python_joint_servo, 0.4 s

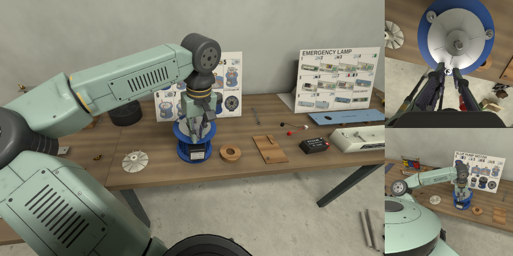R joints -78 110 69 119 62 97 100, 595 83 149, 0 0 -100, 55 -84 0, 18. Torso joints 599. Base. Camera 237 18 514, 71 16 -68, 22 -98 0
arm.servo_j([-1.362, 1.924, 1.205, 2.076, 1.084, 1.697, 1.750])
arm.gripper.move(0.018)
torso.move(0.599)
base.move(0.000, 0.000, 0.000)

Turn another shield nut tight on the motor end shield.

arm.servo_j([-1.380, 1.973, 1.231, 2.073, 1.056, 1.653, 0.788])
